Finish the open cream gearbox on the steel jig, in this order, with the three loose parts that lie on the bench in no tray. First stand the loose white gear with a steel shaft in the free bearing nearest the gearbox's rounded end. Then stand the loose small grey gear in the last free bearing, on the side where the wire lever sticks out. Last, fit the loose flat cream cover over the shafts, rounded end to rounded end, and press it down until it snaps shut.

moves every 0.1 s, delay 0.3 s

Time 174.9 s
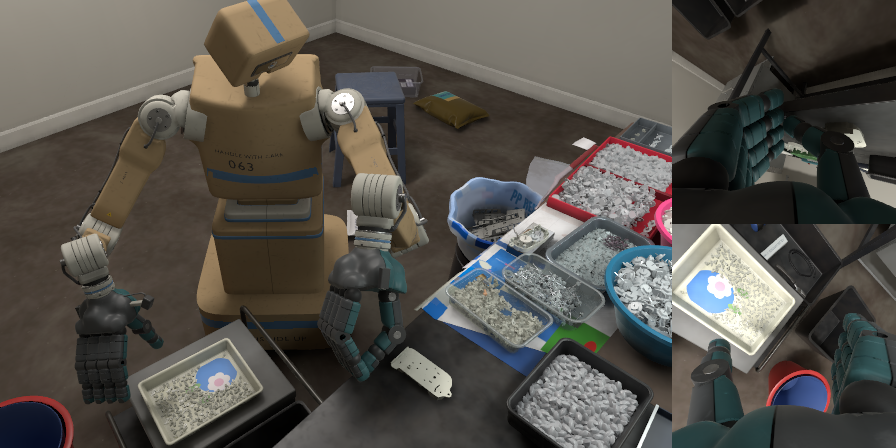C539 R392743425523591466476471407156t500404681i543593684m514593684r486593684l457593684e349723513 L514677381489576436596526514000t500513678i543488683m514488683r486488683l457488683e541687476

Lt500508502
Lt500507503
Lt500507503
Lm500501500r500501500
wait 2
Lt500507503
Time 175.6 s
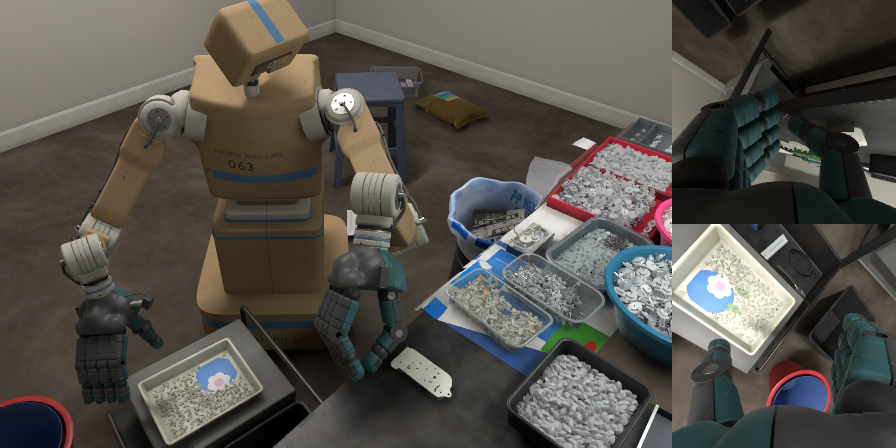C539 R392743425523591466476471407156t500404681i543593684m514593684r486593684l457593684e349723513 L514677381489576435596526514011t500519680i543482684m514482684r486482684l457482684e541687476

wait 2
L502495501
L502487501
L501481500500500499500t500503501
L500480499499501498500t500498499
L501485493499502495500t500496498
L504490487499502492500
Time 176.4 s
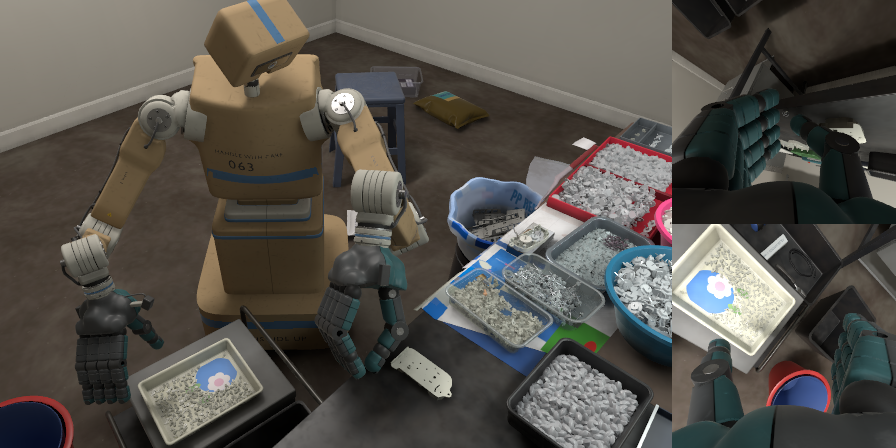C539 R392743425523591466476471407156t500404681i543593684m514593684r486593684l457593684e349724513 L514675381489576436596526515015t500524682i543483683m514483683r486483683l457483683e541685475

L504492484499503491500t500497499
L505492483499503491500
L505492484498503491500
L504493485498503491500
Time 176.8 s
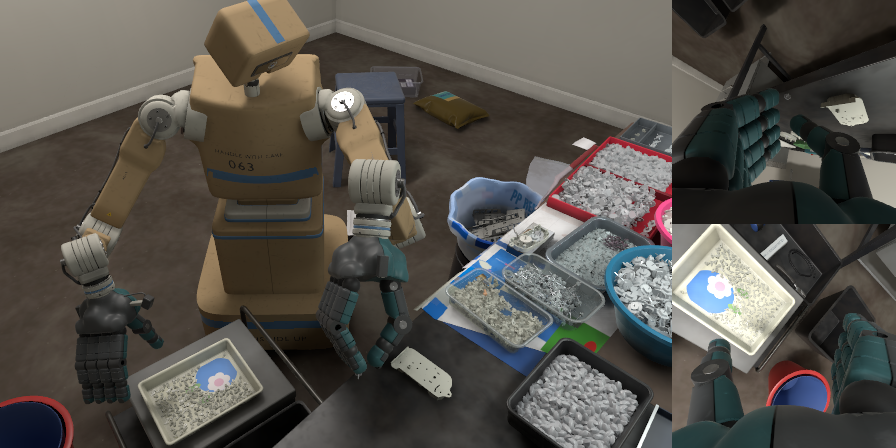C539 R392743425523591466476471407156t500404681i543593684m514593684r486593684l457593684e349723513 L515669378493576436598519512014t500522681i543483683m514483683r486483683l457483683e537679472

L504498489498502493500
L503502493499501495500
hold
L500499500
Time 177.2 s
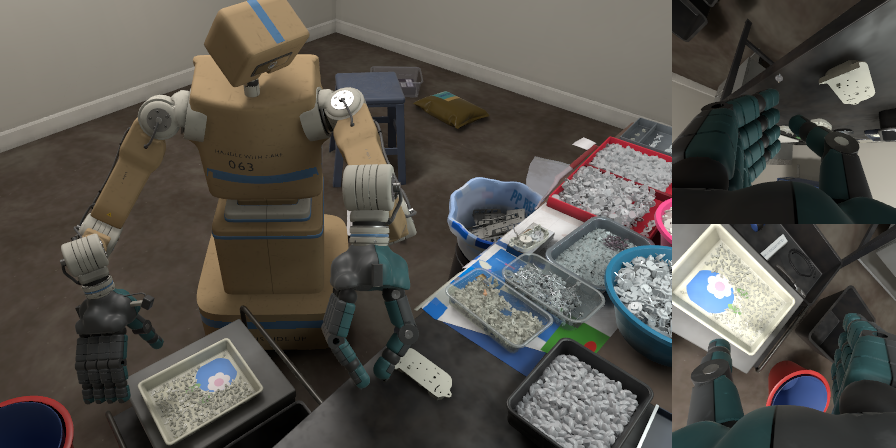C539 R392743425523591466476471407156t500404681i543593684m514593684r486593684l457593684e349723513 L517666370500576435600505507012t500521681i543483683m514483683r486483683l457483683e532674470

hold
hold
hold
hold
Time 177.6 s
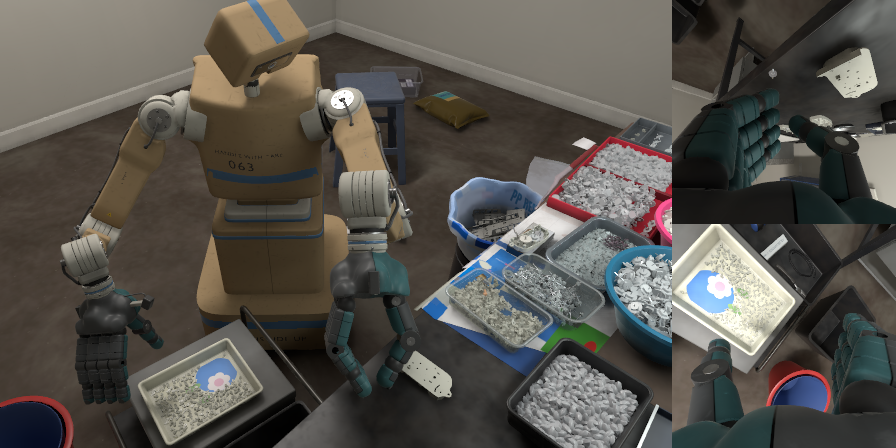C539 R392743425523591466476471407156t500404681i543593684m514593684r486593684l457593684e349723513 L517667368503575434600501506012t500521681i543483683m514483683r486483683l457483683e530674469

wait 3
L501501502
L502504502
L502504502
L501503502
L500502501
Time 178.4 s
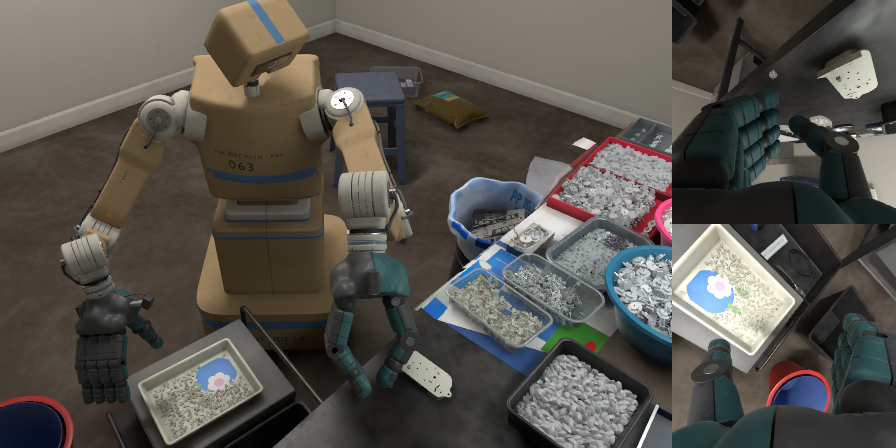C539 R392743425523591466476471407156t500404681i543593684m514593684r486593684l457593684e348723513 L517668368503575434600501506012t500521681i543483683m514483683r486483683l457483683e530675469

L500502501
L501501501
hold
L501500501
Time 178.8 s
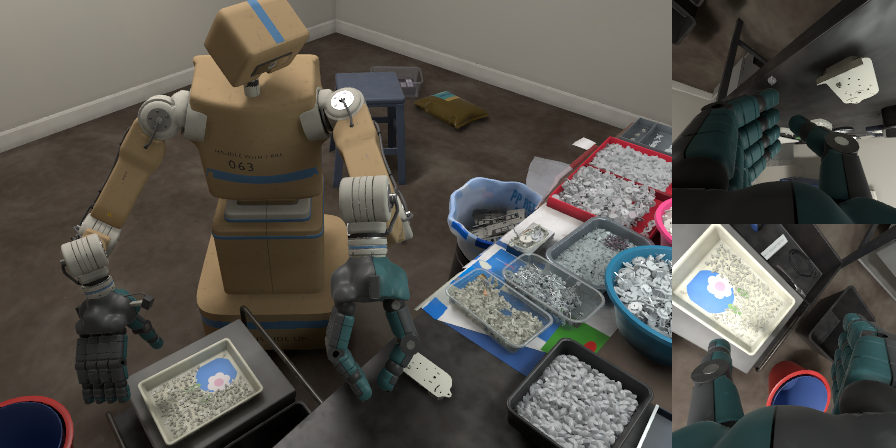C539 R392743425523591466476471407156t500404681i543593684m514593684r486593684l457593684e348723513 L518670368503575434600501506012t500521681i543483683m514483683r486483683l457483683e531676470

hold
L500500502
L500499502
hold
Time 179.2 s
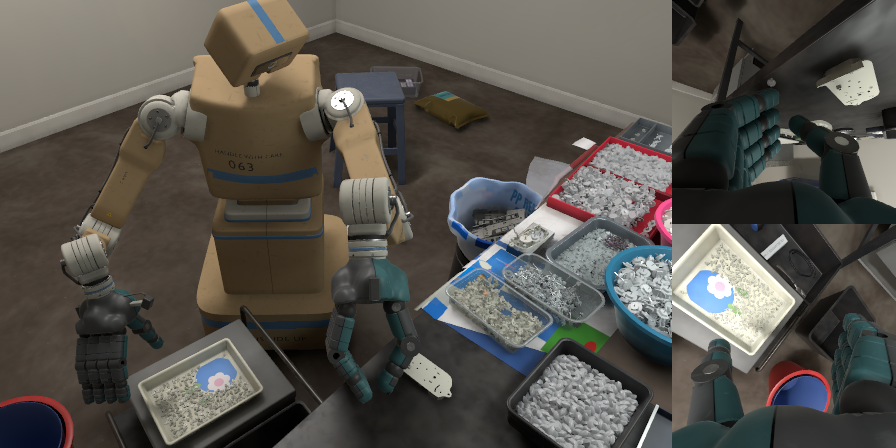C539 R392743425523591466476471407156t500404681i543593684m514593684r486593684l457593684e348723513 L518671368503575434600501506012t500521681i543483683m514483683r486483683l457483683e531677470

hold
hold
hold
hold
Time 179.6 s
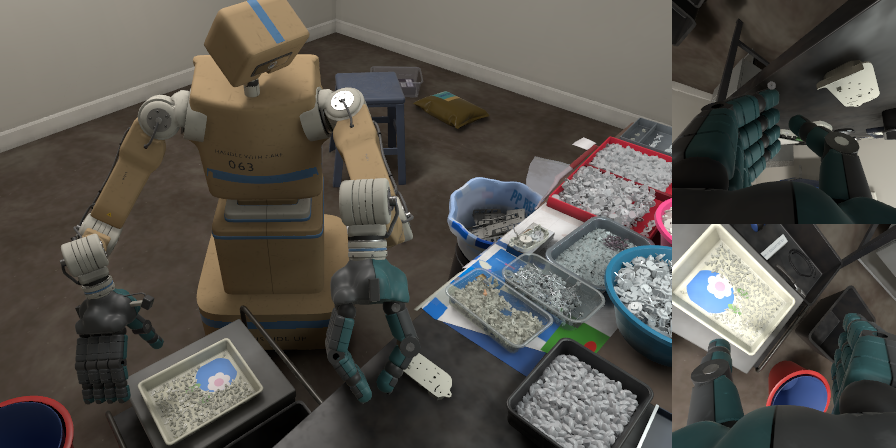C539 R392743425523591466476471407156t500404681i543593684m514593684r486593684l457593684e348723513 L518671368503575434600501506012t500521681i543483683m514483683r486483683l457483683e531677470

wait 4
L501498502
L502498503
L501499504
L501499504
L500499504
hold
hold
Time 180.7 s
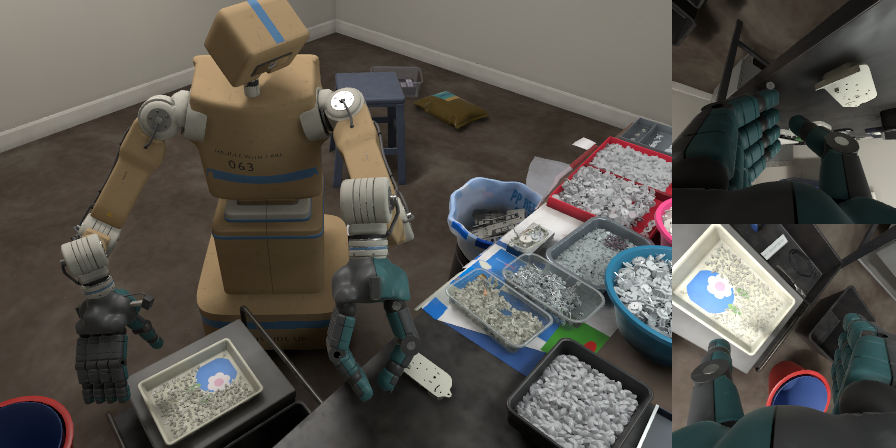C539 R392743425523591466476471407156t500404681i543593684m514593684r486593684l457593684e349723513 L518671369503575434600501506012t500521681i543483683m514483683r486483683l457483683e532678470

hold
hold
hold
hold
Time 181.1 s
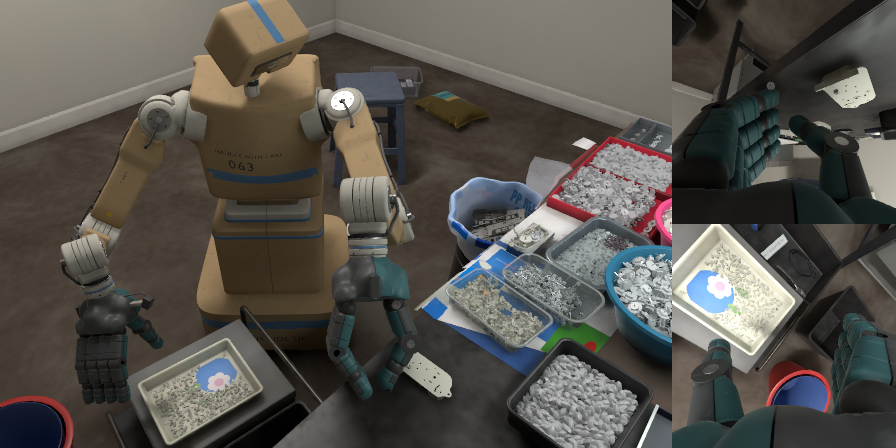C539 R392743425523591466476471407156t500404681i543593684m514593684r486593684l457593684e349723513 L518671369503575434600501506012t500521681i543483683m514483683r486483683l457483683e532678471

hold
L501498501
hold
Li500499500
L500498502
L500498503
L501498504
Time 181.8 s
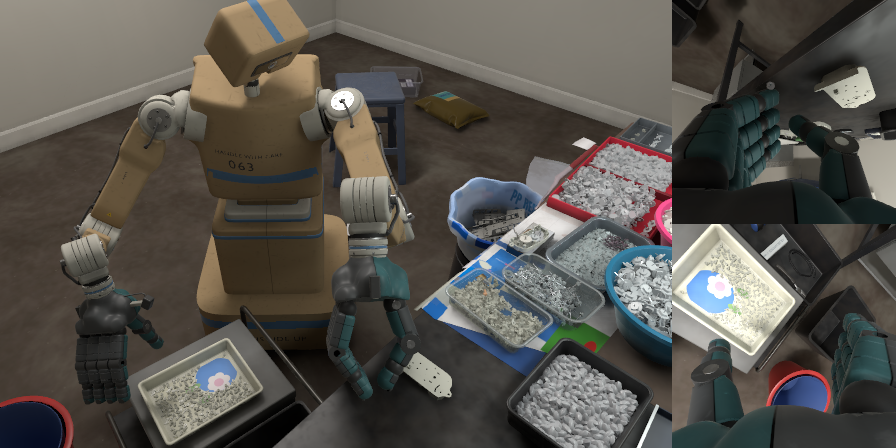C539 R392743425523591466476471407156t500404681i543593684m514593684r486593684l457593684e349723513 L518671369503575434600501506012t500521681i543483683m514483683r486483683l457483683e532678471

hold
hold
L500499501
hold
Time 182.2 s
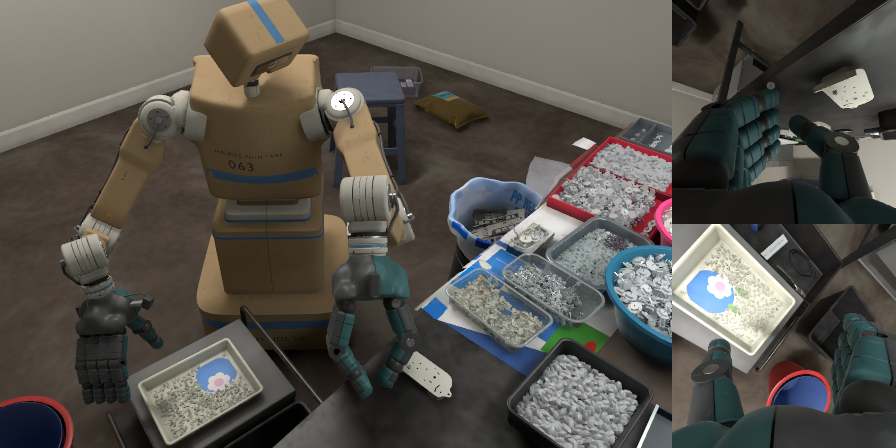C539 R392743425523591466476471407156t500404681i543593684m514593684r486593684l457593684e349723513 L518671370503575434600501506012t500521681i543483683m514483683r486483683l457483683e532679471

hold
hold
hold
hold
